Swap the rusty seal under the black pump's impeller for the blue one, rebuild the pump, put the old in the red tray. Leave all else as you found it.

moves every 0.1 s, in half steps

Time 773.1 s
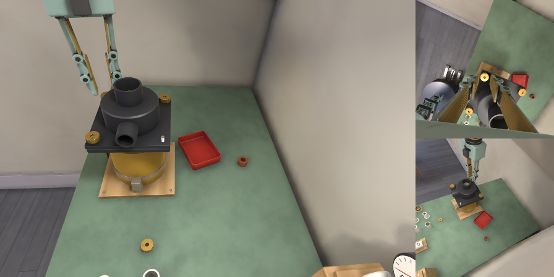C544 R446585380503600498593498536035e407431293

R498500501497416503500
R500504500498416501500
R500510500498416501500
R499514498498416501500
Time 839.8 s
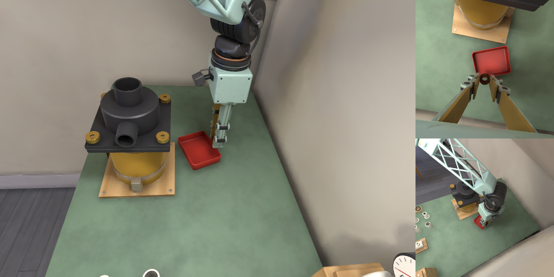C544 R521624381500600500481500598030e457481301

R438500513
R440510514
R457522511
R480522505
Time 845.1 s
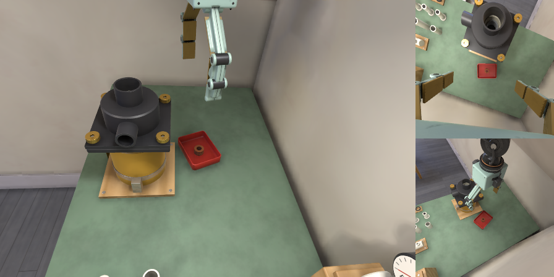C544 R504573377500600500467500595176e439445288

done
